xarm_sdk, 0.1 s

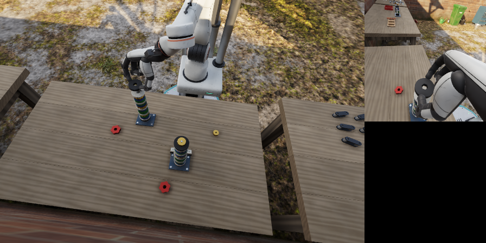R 457 -253 290, 35 -23 -91, -55 -84 0, 32, tips 22 30 161, 23 103 162, 9 64 89, -15 61 79, -31 59 72. Base. Camera 922 -24 853, -49 -2 -87, -11 99 4
arm.set_servo_cartesian([456.5, -253.4, 290.2, -179.8, -24.8, -33.3])
arm.set_gripper_position(200)
arm.move_thumb(22.4, 30.5, 160.7)
arm.move_index(22.7, 103.2, 161.9)
arm.move_middle(9.1, 64.4, 88.8)
arm.move_ring(-14.7, 60.9, 79.0)
arm.move_little(-31.3, 59.4, 72.0)
base.move(0.0, 0.0, 0.0)

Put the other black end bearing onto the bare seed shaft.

arm.set_servo_cartesian([456.8, -252.2, 285.8, -179.8, -24.8, -32.8])
arm.set_gripper_position(106)
arm.move_thumb(23.1, 40.6, 157.9)
arm.move_index(24.0, 93.6, 159.3)
arm.move_middle(9.2, 63.7, 89.6)
arm.move_ring(-15.1, 61.5, 78.6)
arm.move_little(-30.5, 58.8, 72.1)
base.move(0.1, 0.1, 0.0)
